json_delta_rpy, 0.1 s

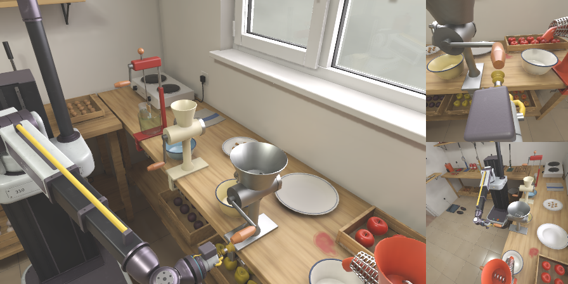R 768 398 1033, 1 100 0, 98 0 19, 40. Camera 1165 73 1669, -70 48 -53, 56 83 -1

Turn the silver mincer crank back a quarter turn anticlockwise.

{"arm": {"position": {"x": -0.9, "y": -15.7, "z": 0.2}, "rotation": {"roll": -2.7, "pitch": 0.0, "yaw": -2.3}}}
